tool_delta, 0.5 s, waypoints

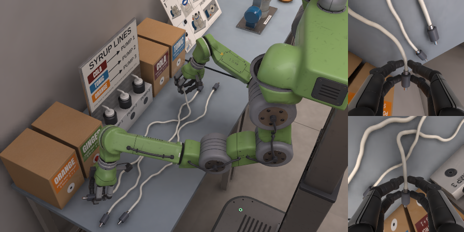R 39 1119 1192, -34 94 8, -91 -30 -30, 2, tips 19 -9 147, 18 9 147, -18 14 146, -18 -17 146. L -253 1120 670, -28 94 -20, 37 -8 -93, 3, tips 19 9 147, 18 -11 147, -18 -15 146, -18 16 146. Base. Camera 1198, 0 74 68, 100 0 0

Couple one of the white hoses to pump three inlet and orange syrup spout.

R538558515491517448498t500532479i500456467m500459472r500542473 L489489506495501559497t500467478i500545467m500542472r500457471 B500500500
